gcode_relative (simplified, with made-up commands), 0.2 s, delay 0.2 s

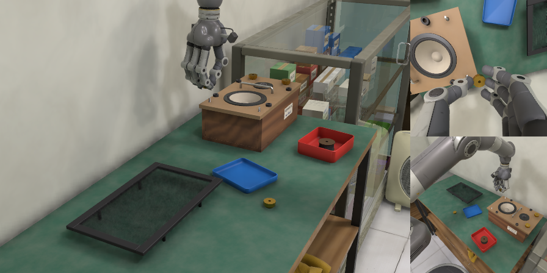R 730 -202 205, 3 5 -100, 54 84 6, 23, tips 0 -23 175, 30 15 176, 0 24 179, -30 17 177. Base. Camera 378 1218 683, 22 -88 -41, -97 -24 -1

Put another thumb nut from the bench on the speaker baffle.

G91 G1 X0.4 Y-13.2 Z-8.6 A0.1 B-0.1 C14.1 S8.6
M100 (thumb) 0.0 -0.8 1.0
M100 (middle) 0.0 -1.0 -1.2
